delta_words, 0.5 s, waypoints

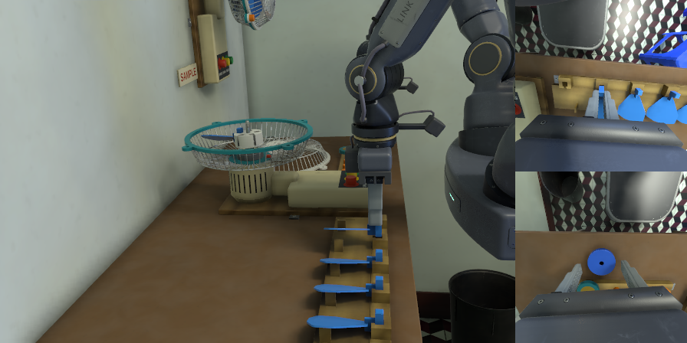R 267 370 1255, 0 100 0, -11 0 -99, 73. L 163 342 768, 0 100 0, -21 0 -98, 9. Base. Camera 407, -2 31 95, 100 8 0

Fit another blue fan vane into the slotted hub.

R right 0 L left 107 up 126 away 96 ccw 29 close 2 B500500500
